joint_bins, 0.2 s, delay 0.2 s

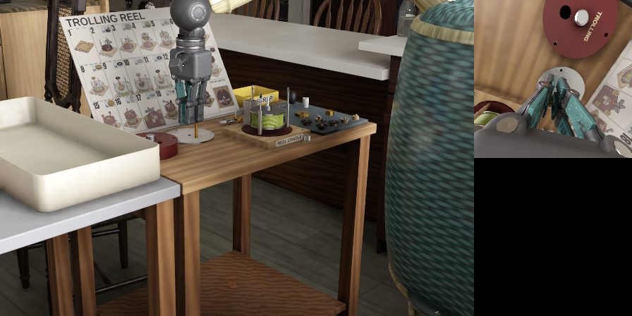R joints 123 20 61 102 -62 -69 -22, 693 47 61, 1 0 -100, 100 3 1, 7. Torso joints 438. Camera -363 1101 473, 62 -71 -33, -75 -66 1

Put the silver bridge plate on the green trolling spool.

135 134 133 130 133 119 126 0 128
